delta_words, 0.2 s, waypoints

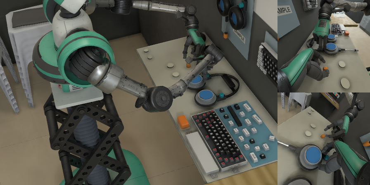R 184 1210 1446, 0 100 -1, -17 1 99, 39, tips 15 20 125, 23 74 126, 6 74 125, -10 40 66, -22 39 60. L 133 1198 1567, -42 83 -38, -66 0 75, 15, tips 15 -24 124, 16 -65 125, 7 -43 73, -10 -41 65, -21 -39 59. Base. Camera 1249, -6 66 75, 100 9 0

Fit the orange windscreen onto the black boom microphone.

R right 0 open 2t500499500i500501500m500501500r500500500l500500500 L right 1 down 5 away 1 ccw 1 tipleft 1 close 6t500497500i500500500m500500500r500500500l500500500 B500500500
